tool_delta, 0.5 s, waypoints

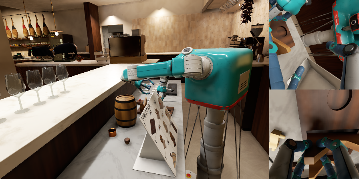R 194 466 1252, -19 98 2, -90 -16 -39, 19, tips 0 -14 122, 14 0 122, 0 19 122, -18 0 122. L 109 328 1136, 89 41 -20, 46 -83 31, 64, tips 0 39 123, 96 0 109, 0 -39 123, -95 0 110. Base. Camera 555, -1 28 96, 100 4 0

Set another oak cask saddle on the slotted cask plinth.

R500495508497500497485t500526482i464502469m502463470r539502467 L500500500t500500500i500500500m500500500r499500499 B500500500
